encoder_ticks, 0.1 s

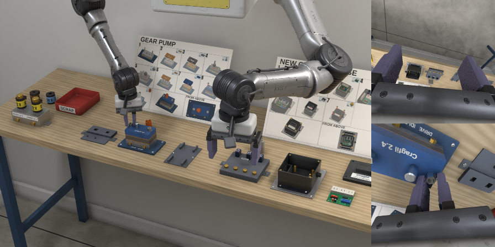R joints -43 46 -36 110 1 -50 29, 3 -306 88, 0 0 -100, 45 -89 0, 17. L joints 53 34 -48 85 57 -103 36, 585 258 414, 0 0 -100, 0 -100 0, 94. Torso joints 751. Base. Camera 1737 584 1206, -80 -31 -51, -34 94 -4
1553,2575,1637,3296,2059,1482,2374,17,2646,2435,1498,3016,2700,873,2456,94,751,0,0,2048

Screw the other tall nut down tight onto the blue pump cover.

1630,2639,1521,3296,2049,1489,2170,17,2646,2435,1498,3016,2700,873,2456,94,751,0,0,2048
